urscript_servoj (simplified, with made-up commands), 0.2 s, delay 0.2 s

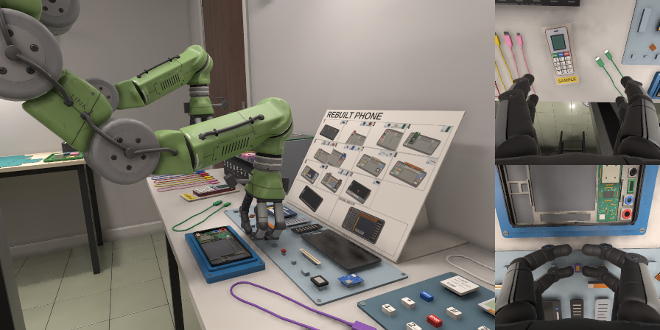R joints -15 2 28 71 127 143 49, 451 -89 13, -18 0 -98, -1 100 0, 13, tips 18 -15 131, 18 14 130, -18 14 131, -18 -14 130. L joints 15 -32 88 59 64 -153 140, 432 290 173, 0 0 -100, 0 -100 0, 126, tips 18 74 147, 18 -74 147, -18 -74 147, -18 74 147. Torso joints 730. Base. Camera 207 -693 303, 34 92 -19, 93 -36 -5
right: servoj([-0.2582, 0.0364, 0.4820, 1.2381, 2.2083, 2.4928, 0.8523])
right: rq_move(229)
right: set_thumb([0.018, -0.015, 0.131])
right: set_index([0.018, 0.014, 0.130])
right: set_middle([-0.018, 0.014, 0.131])
right: set_ring([-0.018, -0.014, 0.130])
left: servoj([0.2553, -0.5636, 1.5375, 1.0312, 1.1257, -2.6741, 2.4409])
left: rq_move(0)
left: set_thumb([0.018, 0.074, 0.147])
left: set_index([0.018, -0.074, 0.147])
left: set_middle([-0.018, -0.074, 0.147])
left: set_ring([-0.018, 0.074, 0.147])
set_torso([0.730])
set_base([0.000, 0.000, 0.0000])

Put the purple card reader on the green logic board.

right: servoj([-0.2585, 0.0369, 0.4805, 1.2387, 2.2094, 2.4906, 0.8535])
right: rq_move(251)
right: set_thumb([0.018, -0.009, 0.131])
right: set_index([0.018, 0.009, 0.130])
right: set_middle([-0.018, 0.009, 0.131])
right: set_ring([-0.018, -0.009, 0.130])
